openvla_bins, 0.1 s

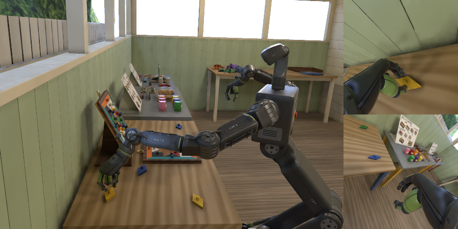R 393 -102 2029, -4 96 27, -68 -22 69, 31, tips 15 24 124, 24 70 125, 6 70 125, -10 40 66, -22 39 59. L -251 287 1238, -4 96 28, 80 -14 59, 26, tips 15 -27 125, 24 -67 125, 6 -67 126, -10 -40 66, -21 -40 59. Base. Camera 666, 3 -96 -27

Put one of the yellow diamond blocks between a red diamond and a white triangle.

128 128 128 128 128 128 83 128 128 128 128 128 128 128 128 128 128 128 128 128 128 128 128 132 129 128 127 127 44 128 126 128 128 130 128 128 130 128 128 128 128 128 128 128 128 128 128
